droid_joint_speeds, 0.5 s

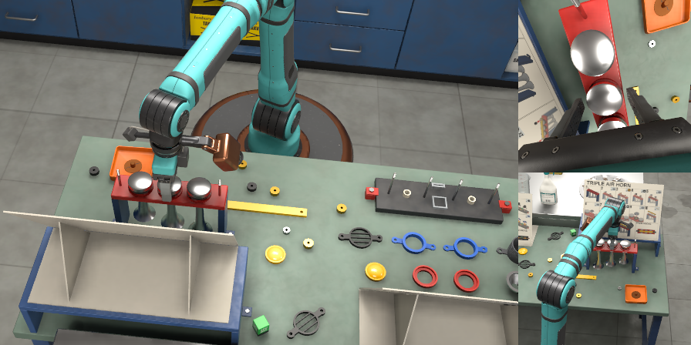R joints 25 6 88 0 86 -110, 659 -285 187, 0 0 -100, -100 9 0, 71. Camera 1609 -147 1374, -64 4 -77, 0 100 5

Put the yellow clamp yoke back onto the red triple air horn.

[-0.08, -0.08, 0.01, 0.00, 0.08, 0.08, 0.66]
